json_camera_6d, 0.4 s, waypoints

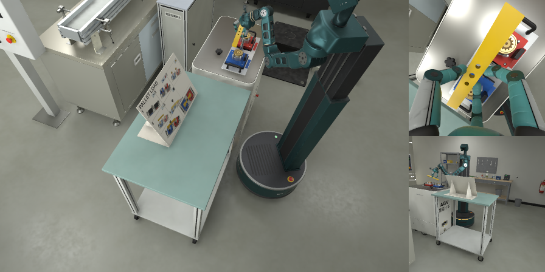R 235 -667 1770, -22 26 94, 92 38 11, 34, tips 0 -31 153, 20 11 151, -20 12 150. Base. Camera 2128, 5 -55 -83
{"arm": {"position": [0.235, -0.667, 1.770], "rotation": [0.329, -0.889, 0.319, 0.919, 0.379, 0.106], "gripper": 0.034, "thumb": [0.000, -0.031, 0.153], "index": [0.020, 0.011, 0.151], "middle": [-0.020, 0.012, 0.150]}, "base": [0.000, 0.000, 0.000]}

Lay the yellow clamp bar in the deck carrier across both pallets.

{"arm": {"position": [0.263, -0.655, 1.793], "rotation": [0.350, -0.784, 0.512, 0.921, 0.389, -0.033], "gripper": 0.020, "thumb": [0.000, -0.020, 0.149], "index": [0.014, 0.008, 0.148], "middle": [-0.015, 0.008, 0.148]}, "base": [0.000, 0.000, 0.000]}
